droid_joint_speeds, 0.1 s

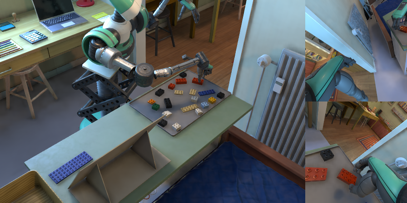R joints 90 15 -77 68 99 -66 -43, 573 70 42, 0 0 -100, 2 100 0, 39, tips 15 20 124, 24 75 125, 6 74 125, -10 41 66, -21 40 59. L joints 7 56 56 129 76 -111 10, 362 437 214, 0 0 -100, -100 0 0, 96, tips 15 12 123, 21 -106 124, 4 -106 125, -13 -107 122, -28 -104 102. Torso joints 168. Base. Camera 876 -1442 1115, -29 71 -64, 92 38 1

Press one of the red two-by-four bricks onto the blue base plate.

[-0.06, 0.00, -0.01, -0.01, -0.03, 0.04, -0.03, 0.58, 0.000, 0.000, 0.000, 0.000, 0.000, 0.000, 0.000, 0.000, 0.000, 0.000, 0.000, 0.000, 0.000, 0.000, 0.000, 0.00, 0.00, 0.00, -0.01, 0.00, 0.00, 0.00, 0.00, 0.000, 0.000, 0.000, 0.000, 0.000, 0.000, 0.000, 0.000, 0.000, 0.000, 0.000, 0.000, 0.000, 0.000, 0.000, 0.000, 0.000, 0.000, 0.00]
